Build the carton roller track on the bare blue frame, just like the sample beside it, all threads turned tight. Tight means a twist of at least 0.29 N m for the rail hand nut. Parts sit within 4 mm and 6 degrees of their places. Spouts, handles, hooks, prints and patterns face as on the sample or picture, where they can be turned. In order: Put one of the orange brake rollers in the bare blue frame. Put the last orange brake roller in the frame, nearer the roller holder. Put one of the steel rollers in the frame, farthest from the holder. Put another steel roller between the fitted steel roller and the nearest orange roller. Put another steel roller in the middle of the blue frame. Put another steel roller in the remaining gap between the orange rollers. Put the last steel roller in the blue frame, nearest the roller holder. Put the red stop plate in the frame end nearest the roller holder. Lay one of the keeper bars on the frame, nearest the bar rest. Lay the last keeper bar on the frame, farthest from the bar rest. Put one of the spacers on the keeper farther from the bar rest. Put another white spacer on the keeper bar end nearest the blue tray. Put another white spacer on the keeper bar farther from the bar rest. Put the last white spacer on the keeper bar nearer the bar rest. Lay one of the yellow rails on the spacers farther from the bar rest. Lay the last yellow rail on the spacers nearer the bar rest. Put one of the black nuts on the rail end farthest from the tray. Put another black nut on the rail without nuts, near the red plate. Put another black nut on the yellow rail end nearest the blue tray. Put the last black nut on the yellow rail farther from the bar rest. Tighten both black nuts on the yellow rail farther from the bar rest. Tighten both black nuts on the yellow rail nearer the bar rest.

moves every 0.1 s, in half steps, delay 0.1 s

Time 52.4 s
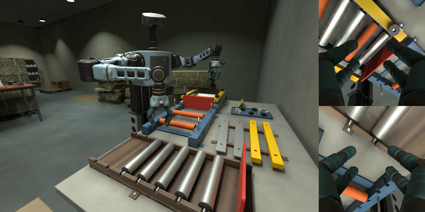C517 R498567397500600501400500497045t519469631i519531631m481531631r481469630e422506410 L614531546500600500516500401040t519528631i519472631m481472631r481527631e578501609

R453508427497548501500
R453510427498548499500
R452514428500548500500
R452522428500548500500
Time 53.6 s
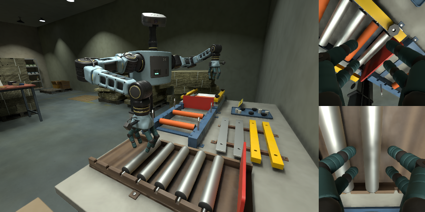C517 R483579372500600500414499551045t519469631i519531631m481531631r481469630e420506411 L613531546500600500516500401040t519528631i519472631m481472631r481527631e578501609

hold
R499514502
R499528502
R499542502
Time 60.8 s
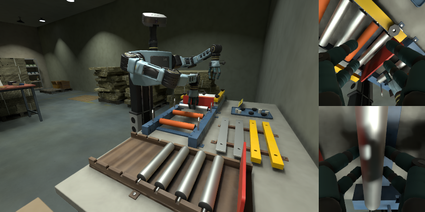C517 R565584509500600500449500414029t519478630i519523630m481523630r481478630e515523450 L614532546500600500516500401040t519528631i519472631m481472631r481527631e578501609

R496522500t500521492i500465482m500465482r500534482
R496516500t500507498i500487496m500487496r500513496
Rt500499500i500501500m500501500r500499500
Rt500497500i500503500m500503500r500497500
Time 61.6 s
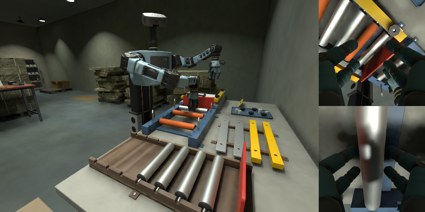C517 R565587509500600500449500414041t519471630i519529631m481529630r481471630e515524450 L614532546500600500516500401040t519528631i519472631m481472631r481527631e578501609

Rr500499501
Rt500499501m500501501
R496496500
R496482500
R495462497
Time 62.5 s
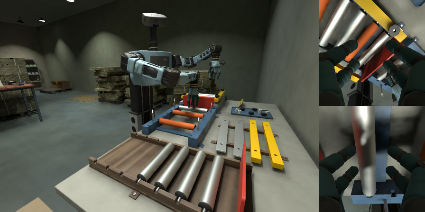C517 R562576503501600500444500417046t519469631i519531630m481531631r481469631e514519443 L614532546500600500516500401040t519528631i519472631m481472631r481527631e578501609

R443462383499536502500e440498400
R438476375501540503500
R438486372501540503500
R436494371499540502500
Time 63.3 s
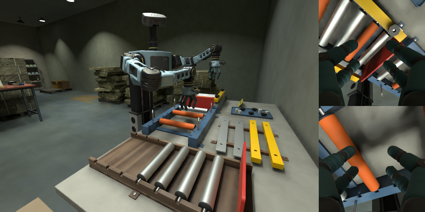C517 R544570464501600501415501447046t519469631i519531630m481531631r481469631e489519414 L614532546500600500516500401040t519528631i519472631m481472631r481527631e578501609

R434500370499542502500
R434500370499540502500
R436500371499540502500
R436500371499540502500
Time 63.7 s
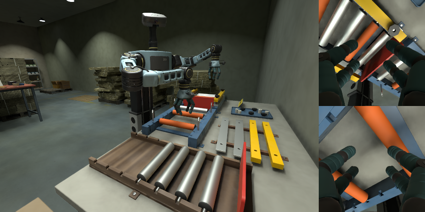C517 R533570440501600501404501471046t519469631i519531630m481531631r481469631e465516404 L614532546500600500516500401040t519528631i519472631m481472631r481527631e578501609

R436500371499540502500
R436500371499540502500
R438500372499540502500
R438500372497540501500
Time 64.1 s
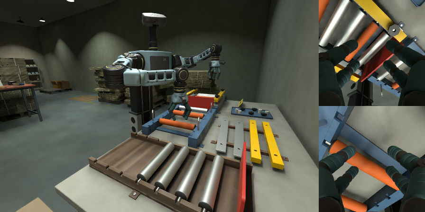C517 R523570419500600501400500494046t519469631i519531630m481531631r481469631e448513403 L614532546500600500516500401040t519528631i519472631m481472631r481527631e578501609

R438500372497540501500
R438500372497540501500
R436502374500540500500
R438504372500540500500
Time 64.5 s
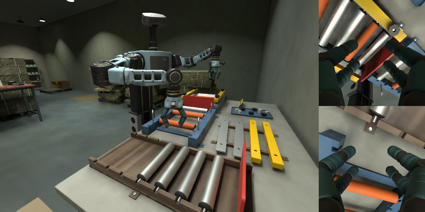C517 R513570397500600501401500517046t519469631i519531630m481531631r481469631e437510404 L614531546500600500516500401040t519528631i519472631m481472631r481527631e578501609

R438508372498540499500
R438514375497540501500
R441520379497538501500
R444528386497536501500
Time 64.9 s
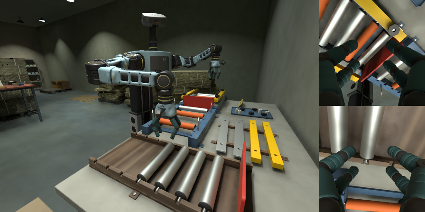C517 R503572376500600501408500539046t519469631i519531630m481531631r481469631e433509405 L613531546500600500516500401040t519528631i519472631m481472631r481527631e578501609

R457536410497528501500
R469540439497518501500
R484530469497510501500
hold
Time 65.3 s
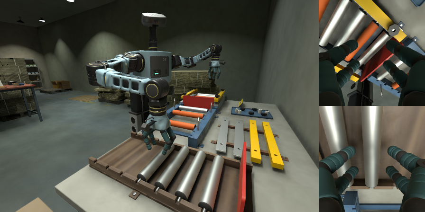C517 R497578363500600500414500551046t519469631i519531630m481531631r481469631e434511405 L613531546500600500516500401040t519528631i519472631m481472631r481527631e578501609

R498506499
hold
hold
hold
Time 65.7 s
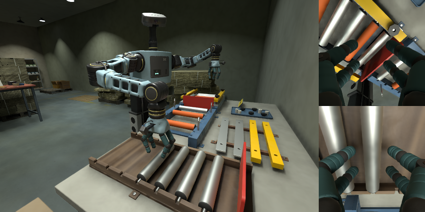C517 R497579363500600500414500551046t519469631i519531630m481531631r481469631e435511405 L613531546500600500516500401040t519528631i519472631m481472631r481527631e578501609

hold
hold
R500500504
R501500506
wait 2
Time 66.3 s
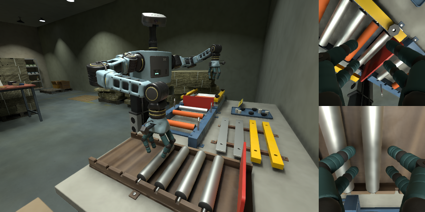C517 R497579363500600500414500551046t519469631i519531630m481531631r481469631e435511405 L613531546500600500516500401040t519528631i519472631m481472631r481527631e578501609

hold
hold
R496512500
R494526499
R494540499
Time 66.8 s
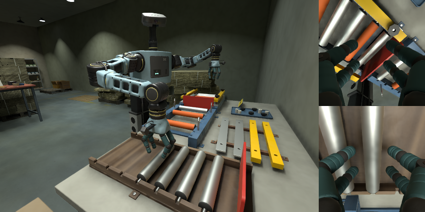C517 R497581363500600500414500551046t519469631i519531630m481531631r481469631e435511405 L613531546500600500516500401040t519528631i519472631m481472631r481527631e578501609

R496542500
R497540501
R499532502t500506500i500495501m500494500r500506500
R499522502t500503499i500496500m500495499r500505499
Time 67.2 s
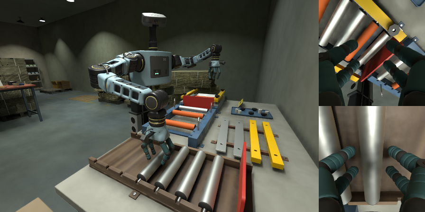C517 R497588363500600500414500551044t519470631i519530631m481530631r481470631e436514405 L614531546500600500516500401040t519528631i519472631m481472631r481527631e578501609

Rt500514496i500480495m500479494r500521494
Rt500505500i500495500m500495500r500505500
Rt500500501i500502501m500502501r500498501
Rt500510498i500483495m500482495r500518495
Rt500522491i500465483m500464483r500536483
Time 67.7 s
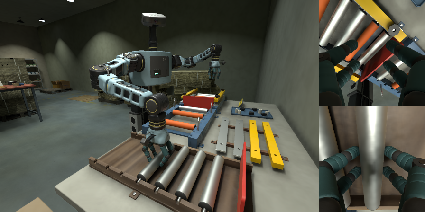C517 R497589363500600500414500551032t519476631i519524631m481524631r481476631e436514405 L614531546500600500516500401040t519528631i519472631m481472631r481527631e578501609

Rt500530485i500455473m500455472r500545472
Ri500457473
R499490502
R497474501t500527487
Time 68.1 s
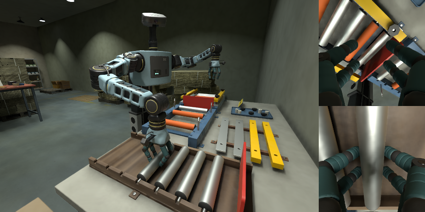C517 R497589363500600500414500551029t519478630i519523630m481523631r481478630e436514405 L614531546500600500516500401040t519528631i519472631m481472631r481527631e578501609

R499442502
R499406502
R504380512500496500500e485460498
R511368528500492500500
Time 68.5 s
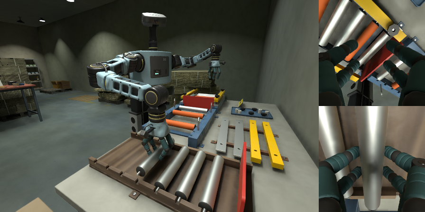C517 R497577363500600499414500551029t519478630i519523630m481523631r481478630e434510405 L613531545500600500516500401040t519528631i519472631m481472631r481527631e578501609

R524382557500482500500
R538408587500472500500
R549438612502462501500
R555464625502458501500
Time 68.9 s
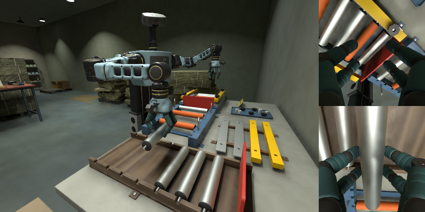C517 R501562372500600499409500542029t519478630i519523630m481523631r481478630e432506405 L613531546500600500516500401040t519528631i519472631m481472631r481527631e578501609

R558482632503454499500
R558492634503454499500
R559496637503454499500
R559496637500454500500
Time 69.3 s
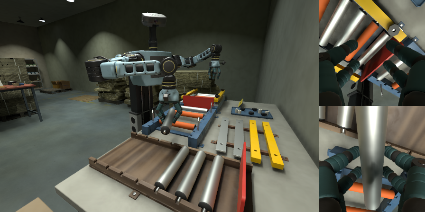C517 R512559396500600500401500514029t519478630i519523630m481523631r481478630e436507404 L614531546500600500516500401040t519528631i519472631m481472631r481527631e578501609

R559496637500454500500e567512487
R559496637503454499500e577514489
R560496635503454499500e590512492
R558496634503454499500
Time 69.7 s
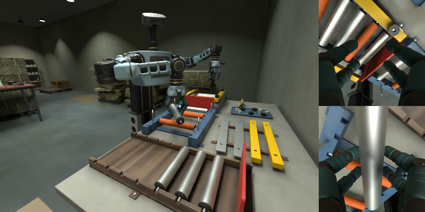C517 R521559416500600499400500491029t519478630i519523630m481523631r481478630e444509403 L614531546500600500516500401040t519528631i519472631m481472631r481527631e578501609

R558496634501454498500
R557498636501454498500
R558498634501454498500
R558498634501454498500
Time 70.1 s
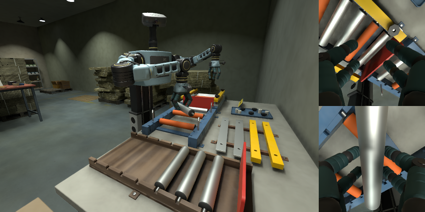C517 R532559441500600500407500462029t519478630i519523630m481523631r481478630e466512404 L614532546500600500516500401040t519528631i519472631m481472631r481527631e578501609

R557498633500454500500
R557500633501454498500
R557506633503456499500
R555512632503456499500
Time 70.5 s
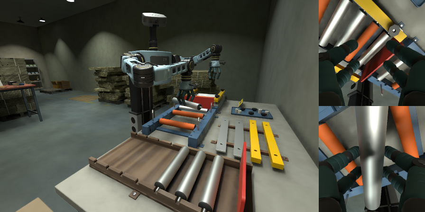C517 R541560460500600499419499442029t519478630i519523630m481523631r481478630e482514409 L614532546500600500516500401040t519528631i519472631m481472631r481527631e578501609

R554522630501456498500
R554532627501456498500
R552550619501460498500
R544570604501464498500
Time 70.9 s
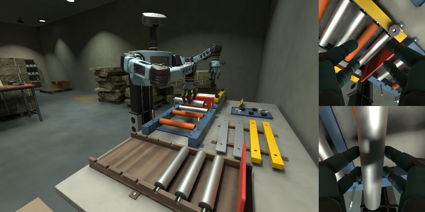C517 R551565482499600499436499423029t519478630i519523630m481523631r481478630e500515422 L614532546500600500516500401040t519528631i519472631m481472631r481527631e578501609

R532580581501472498500
R519576549
R507558523502492497500
R500532507
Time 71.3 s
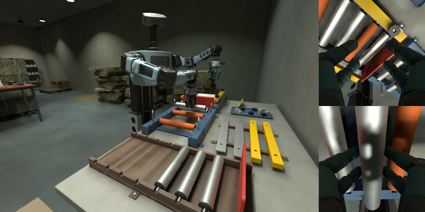C517 R556579495499600499448499414029t519478630i519523630m481523631r481478630e509521435 L614532546500600500516500401040t519528631i519472631m481472631r481527631e578501609

hold
hold
R497498501500500500500
hold
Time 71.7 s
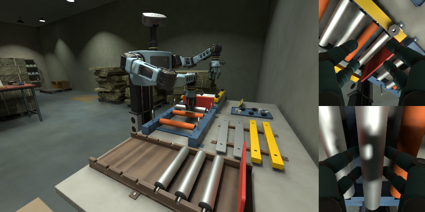C517 R556580495500600500449500414029t519478630i519523630m481523631r481478630e509521435 L614532546500600500516500401040t519528631i519472631m481472631r481527631e578501609

hold
R497506498
R497516498
R498522499
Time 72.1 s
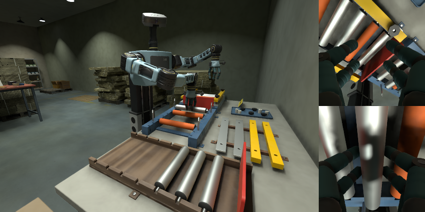C517 R557581495500600500449500414029t519478630i519523630m481523631r481478630e509522435 L614532546500600500516500401040t519528631i519472631m481472631r481527631e578501609

R497520501
R497518501
R497520501t500521492i500465482m500464481r500535482
R497514501t500507498i500487496m500487496r500513496
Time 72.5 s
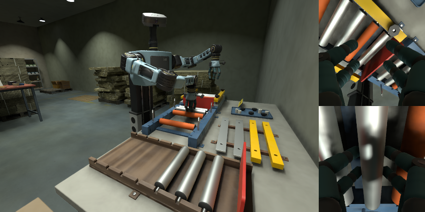C517 R557586495500600500449500414029t519478630i519523630m481523631r481478630e508524436 L614532546500600500516500401040t519528631i519472631m481472631r481527631e578501609

R496508500t500499500i500501500m500501500r500499500
Rt500497500i500503500m500503500r500497500
Rt500496500i500505500m500505500r500495500
Rt500494500i500506500m500506500r500493500
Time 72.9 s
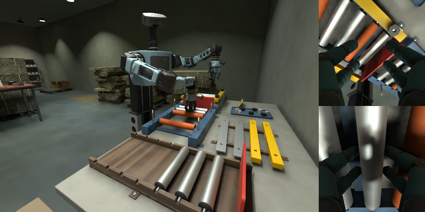C517 R557587495500600500449500414036t519474630i519526631m481526631r481474631e508524436 L614532546500600500516500401040t519528631i519472631m481472631r481527631e578501609

R498500499t500494501
Rt500497501
Rr500499500
R497490498
